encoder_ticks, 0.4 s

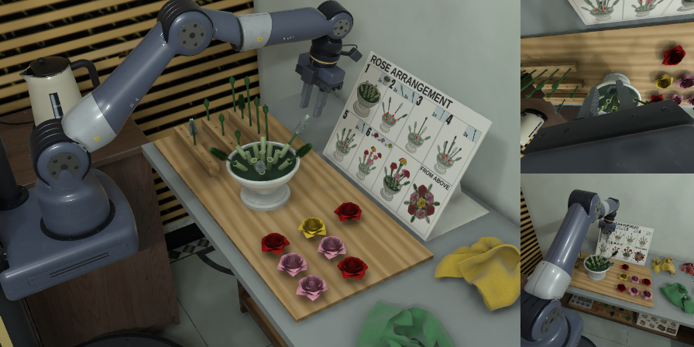R joints 6 59 35 5 98 -19, 643 -42 1034, -21 11 -97, 20 -97 -15, 34. Torso joints 543. Base. Camera -77 -1223 1841, 35 73 -58, 88 -47 -6
2118,2724,2450,2108,3159,1837,34,543,0,0,2048

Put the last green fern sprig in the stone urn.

2030,2654,2537,2112,3021,1954,34,543,0,0,2048
